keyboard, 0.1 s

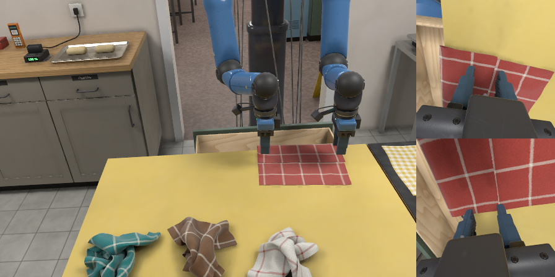R 135 690 1011, 1 100 6, -8 7 -99, 36. L 370 693 987, 1 100 7, -7 7 -99, 35. Base. Camera 1547, -4 54 84, 100 7 0

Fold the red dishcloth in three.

R> r2 s1 L> r3 s1
